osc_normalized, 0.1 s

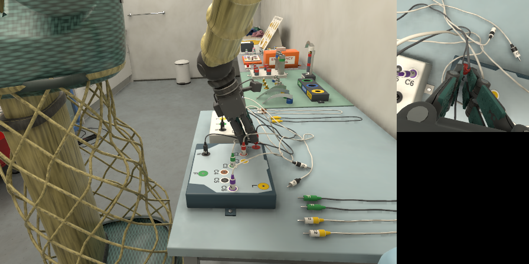R 502 -252 79, 37 2 -93, -24 -96 -11, 11. Base. Camera 290 -896 424, 10 90 -43, 99 -15 -7

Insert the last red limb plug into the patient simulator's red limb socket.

[0.000, 0.007, -0.010, -0.047, 0.006, 0.001, 1.00, 0.000, 0.000, 0.000]
